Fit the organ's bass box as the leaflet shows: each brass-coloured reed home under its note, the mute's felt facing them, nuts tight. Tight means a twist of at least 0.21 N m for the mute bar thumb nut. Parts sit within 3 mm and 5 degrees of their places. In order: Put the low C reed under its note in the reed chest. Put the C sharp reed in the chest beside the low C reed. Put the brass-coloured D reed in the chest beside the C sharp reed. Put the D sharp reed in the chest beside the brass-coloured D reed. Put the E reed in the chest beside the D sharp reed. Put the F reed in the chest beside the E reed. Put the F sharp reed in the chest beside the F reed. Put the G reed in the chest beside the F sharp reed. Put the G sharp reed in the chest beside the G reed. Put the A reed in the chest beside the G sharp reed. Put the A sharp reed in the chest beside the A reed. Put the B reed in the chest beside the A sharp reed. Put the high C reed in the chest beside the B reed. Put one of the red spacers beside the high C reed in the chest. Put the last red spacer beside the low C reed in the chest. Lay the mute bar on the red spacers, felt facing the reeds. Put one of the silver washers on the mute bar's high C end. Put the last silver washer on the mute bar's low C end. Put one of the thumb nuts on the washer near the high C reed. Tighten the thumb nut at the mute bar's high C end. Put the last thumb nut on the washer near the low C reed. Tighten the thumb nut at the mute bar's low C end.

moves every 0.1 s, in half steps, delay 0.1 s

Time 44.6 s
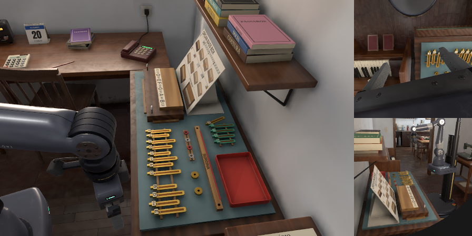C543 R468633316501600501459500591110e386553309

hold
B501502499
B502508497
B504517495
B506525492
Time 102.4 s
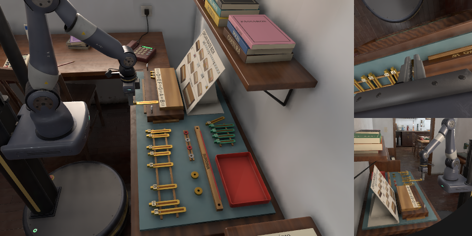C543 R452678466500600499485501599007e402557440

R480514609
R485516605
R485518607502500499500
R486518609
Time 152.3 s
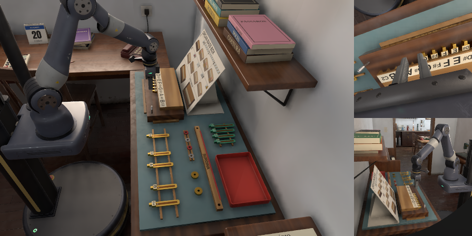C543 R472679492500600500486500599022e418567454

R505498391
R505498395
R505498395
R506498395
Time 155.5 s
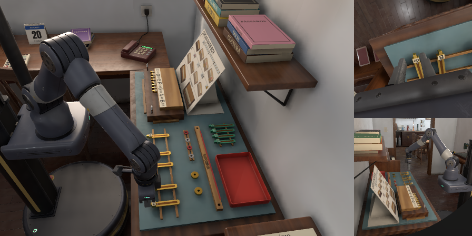C543 R483690349500600500484500599026e430581389

R499538503500502500500
R498538501
R498530501
R501518502
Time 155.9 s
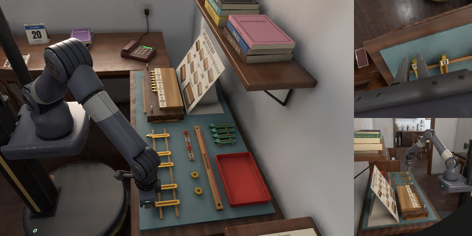C543 R483698349500600500485500599017e432584387

R503510503
R505504502
R504500500
hold
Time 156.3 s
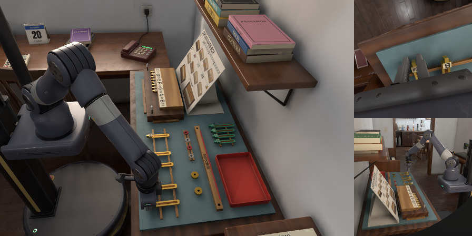C543 R484700349500600500485500599017e433585387

hold
R498498501500500500483
hold
hold
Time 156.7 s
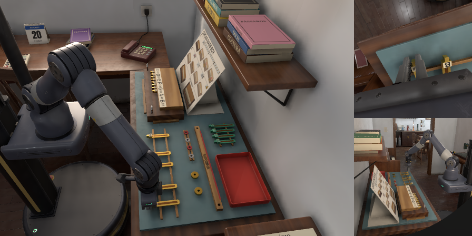C543 R484700349500600500485500599008e433585387

hold
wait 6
R499476503
R498450505
R496428515
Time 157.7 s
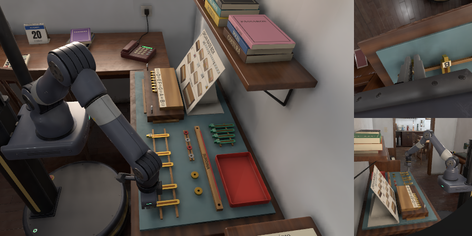C543 R484697350500600500485500599007e432583388

R491416530
R485424557
R482444578
R477466593
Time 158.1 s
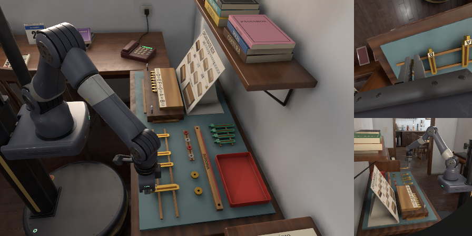C543 R482681359500600500485500599007e424572399

R475486598
R474496601
R476498600
R475498603
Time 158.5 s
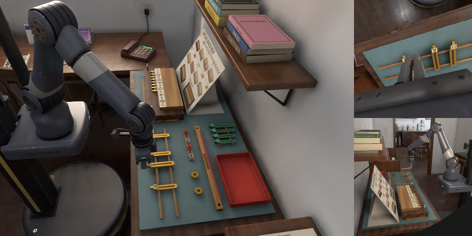C543 R476678380500600499485500599007e418565410

R474498601
R475498598
R476498600
R475498603
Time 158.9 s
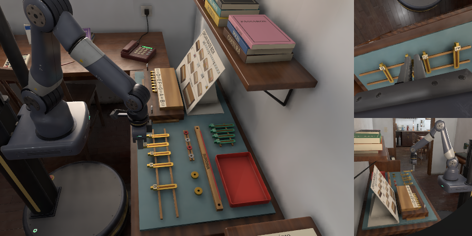C543 R471678403500600500485500599007e412560420

R476500600
R476500600
R478498599
R477498597
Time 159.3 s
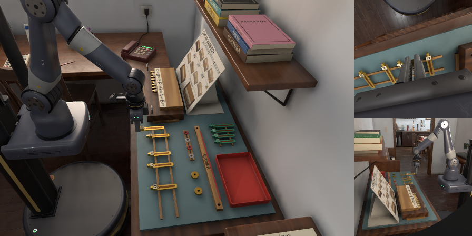C543 R466678425500600499485500599007e407558428

R476498600
R477498602501502497500
R478500599
R477502602
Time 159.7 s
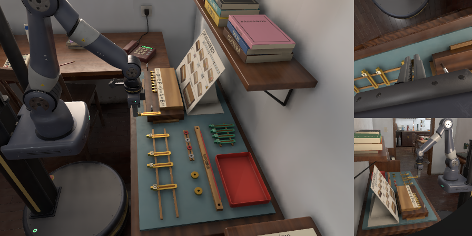C543 R460678447501600499486501599007e404558435

R479504601
R480512600
R484520599
R487526600
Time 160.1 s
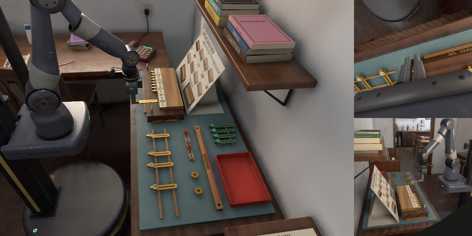C543 R455680470500600499486501599007e406559444

R488530593
R489532579
R493532564
R496534545
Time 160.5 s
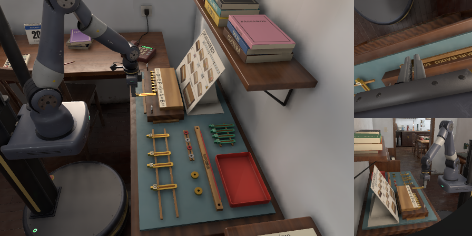C543 R452687489500600500486500599007e411564456

R498530525
R500516509
R498504501
hold
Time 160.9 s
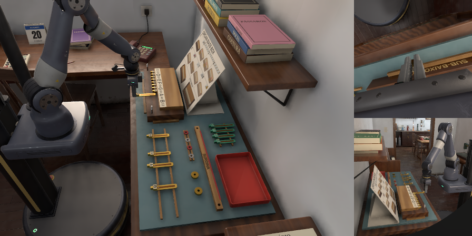C543 R452692494500600500486500599007e413567460

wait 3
R501498497
R503498497
hold
hold
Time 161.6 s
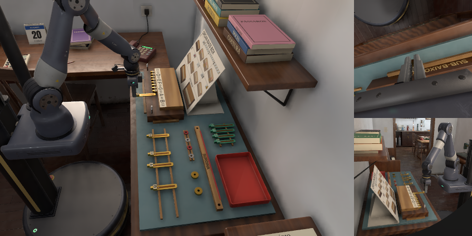C543 R452692494500600500486500599007e413567459

hold
R515498500
R534498503
R544500505
R544500505
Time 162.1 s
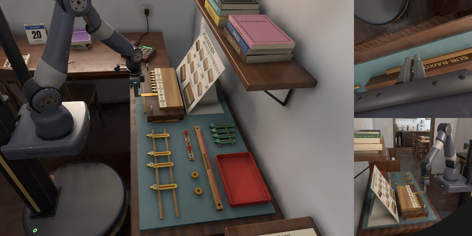C543 R457692495500600500486500599007e417569460

R545498504499500498500
R546500506
R544500505
R543500503
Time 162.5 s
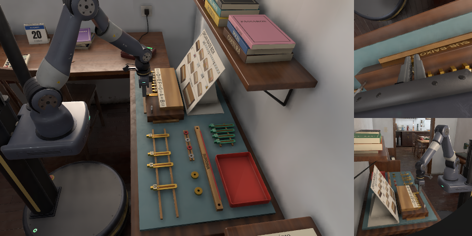C543 R467692496500600500486500599007e422572461

R536500502
R527500501
R518500501
R513500501
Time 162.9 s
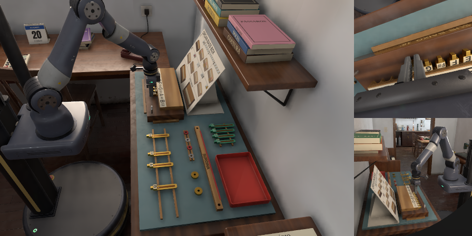C543 R475692497500600500485500599007e426575462

hold
hold
R499498498
hold
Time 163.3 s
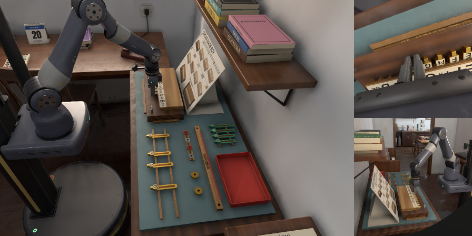C543 R475692497500600500485500599007e426575462

hold
hold
R499500498500500500510
hold
hold
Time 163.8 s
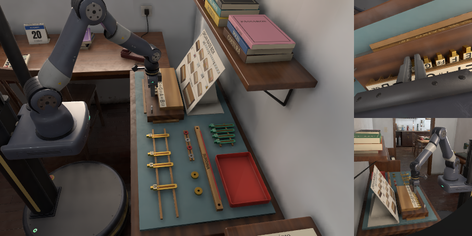C543 R475693497500600500485500599017e426575462

R499498498
R499496498
R499480498
R498460496
R491444480
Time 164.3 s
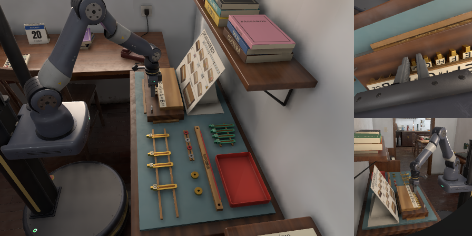C543 R475690497500600500485500599017e424573461

R483438457500500500505
R485454430
R495476408
R500492395
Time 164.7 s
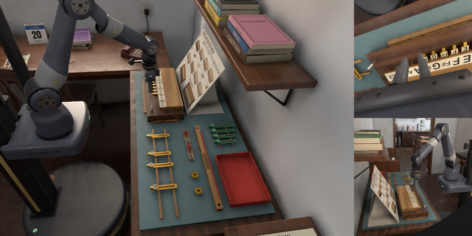C543 R473679486500600500485500599022e417565451

R501498397
R502498394500500500500
R503498396
R504498398
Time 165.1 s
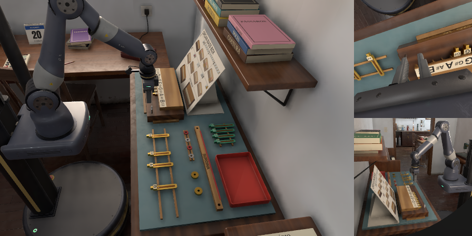C543 R474678463500600500485500599022e415562440

R505500395
R505500395
R505498395
R505498395
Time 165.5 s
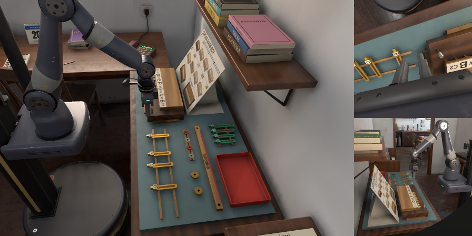C543 R475678440500600500485500599022e414561431

R503500396
R504502398
R504504398
R504508398500498500500
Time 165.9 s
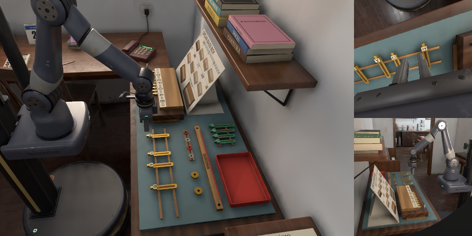C543 R476679417500600500485500599022e415562423

R504512400500498500510
R504524404
R505536417
R504540444
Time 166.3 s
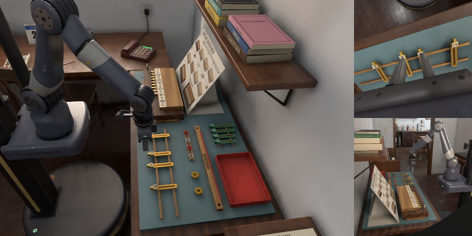C543 R477683396500600501484499599032e421566413

R501536473
R500524491
hold
hold
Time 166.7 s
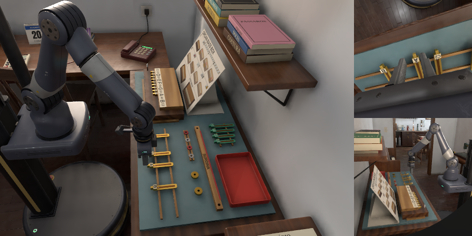C543 R477690390500600500484500599032e424568410

R498498501
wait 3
R499500503
hold
hold
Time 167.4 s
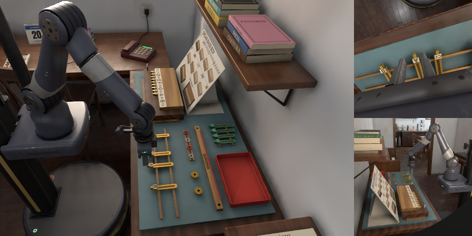C543 R477690390500600500484500599032e424568410

hold
R498516501500500500485
R498532501
R500540500
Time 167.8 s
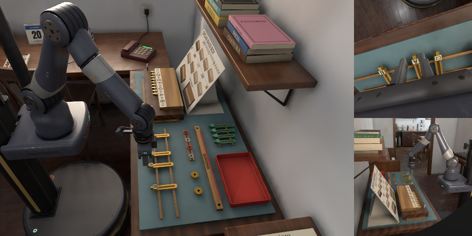C543 R477693390500600500484500599019e427570409

R500538500
R500530500
R500518500
R503508501
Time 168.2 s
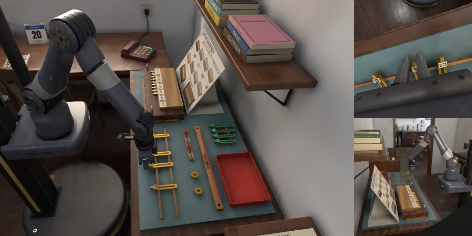C543 R477700390500600500484500599017e431573408

R504502500
R504500500
hold
hold
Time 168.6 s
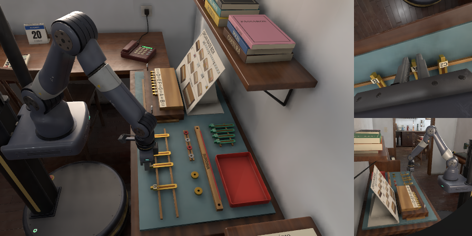C543 R478701390500600500484500599017e432574408

R498500501500502500483
hold
hold
hold
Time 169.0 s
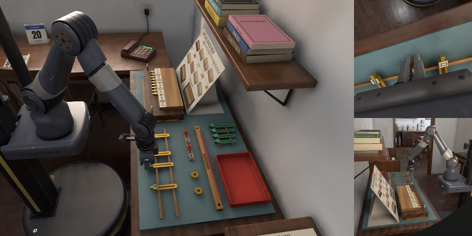C543 R478701390500600500485500599007e432574408

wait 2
R498476501
R499450503
R497428512
R490416528
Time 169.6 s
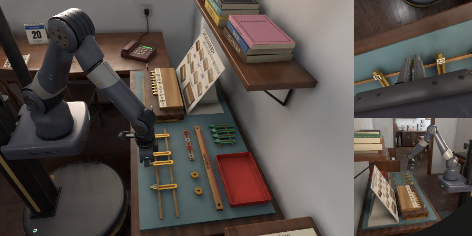C543 R478693391500600500485500599007e426569411

R483426551
R479444572
R475466587
R472484597
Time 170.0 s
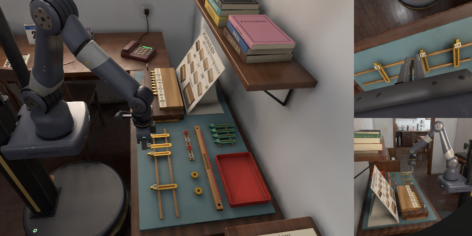C543 R474679404500600500485501599007e414561420

R473494599
R472498597
R472500597
R471500600
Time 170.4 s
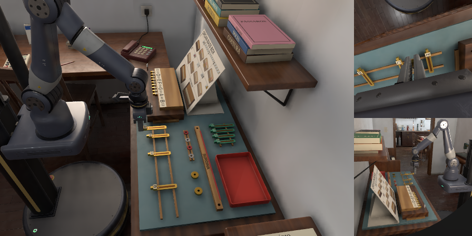C543 R468678426500600500485500599007e409559428

R473500599
R473500599
R472500597
R474502596500500500500
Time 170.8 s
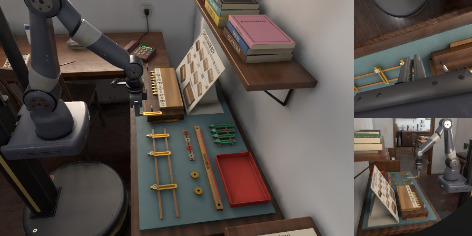C543 R462678448500600500485500599007e405558435

R476508600
R478514599
R481524596
R483534592
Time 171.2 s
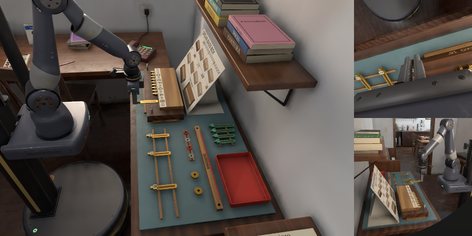C543 R456680470500600499485501599007e407560445

R489538579
R492540562
R496538541
R496532521
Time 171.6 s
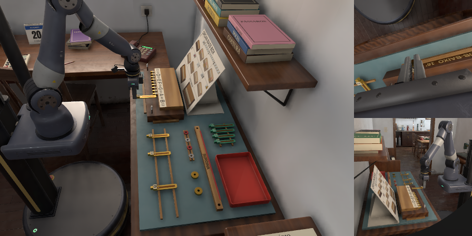C543 R454689486500600499485501599007e413565455

R498518510
hold
hold
hold
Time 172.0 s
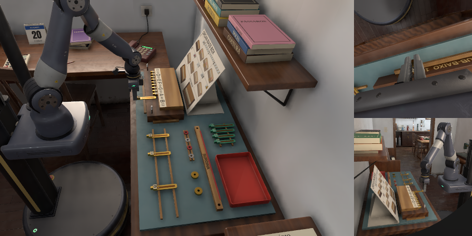C543 R454692488500600500485500599007e414566457

hold
hold
R500498496
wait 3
R520500500
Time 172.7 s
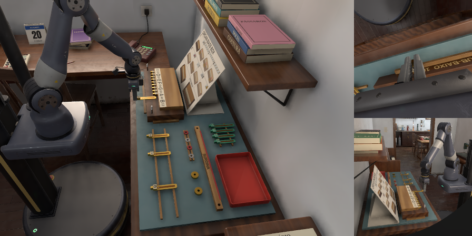C543 R454692488500600500485500599007e414566456

R541500504
R551500506
R553498505
R551498506
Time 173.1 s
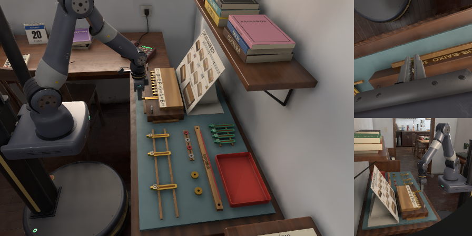C543 R463692489499600500485500599007e420569458

R551500506
R546500506
R537500504
R525500502
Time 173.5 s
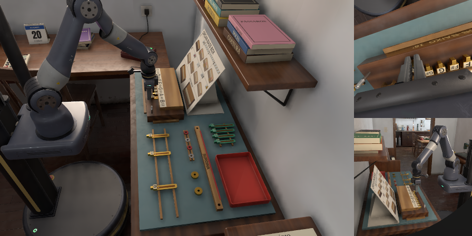C543 R473693490500600500485500599007e425573459

R515498500
R508498499
hold
hold
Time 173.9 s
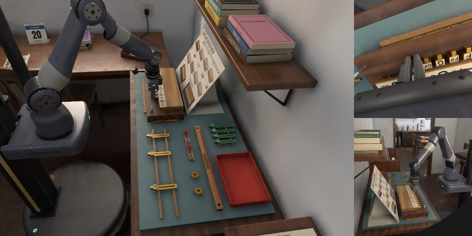C543 R476693491499600500485500599007e426574459

R499498498
hold
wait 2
R499498498500500500510
hold
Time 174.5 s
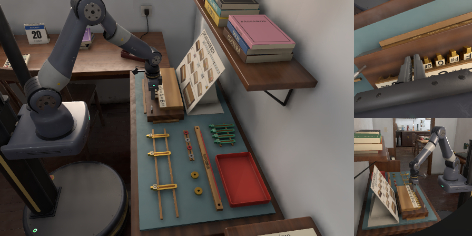C543 R476692491499600500485500599011e426574459

R499500498
hold
R499490498
R499470498
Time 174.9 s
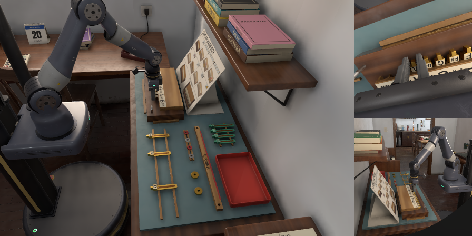C543 R476692491499600499485500599017e426574459

R493450490
R485440470
R480444443502500499505
R486466417
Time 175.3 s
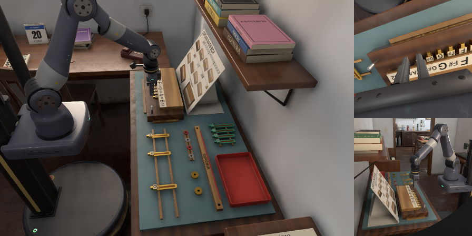C543 R474680484500600500485500599020e419567452

R492484401
R496494395
R498498396
R498500394
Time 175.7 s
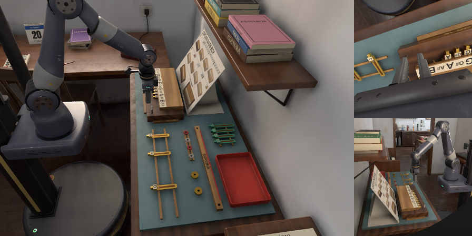C543 R473679459500600501485499599022e415562441

R498502394
R498506396
R498516400498500501510
R497532414
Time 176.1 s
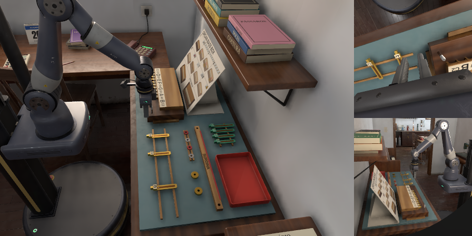C543 R473680440500600501485499599026e414561432

R498544431
R498544461
R499532487
R498516496
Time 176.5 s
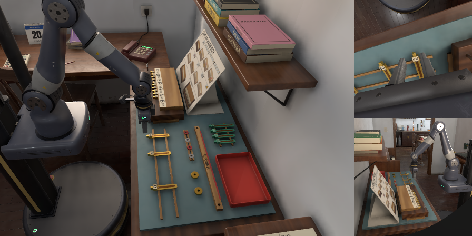C543 R472689430500600500485500599032e421564429

hold
hold
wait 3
R498500501
hold
